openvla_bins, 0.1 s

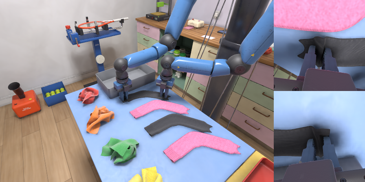R -79 40 916, 2 79 61, -83 35 -43, 18. L 167 24 924, 2 79 61, -90 -25 36, 17. Base. Camera 607, -3 -79 -62

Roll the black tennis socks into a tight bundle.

128 128 128 128 128 128 33 128 128 128 128 128 128 34 128 128 128
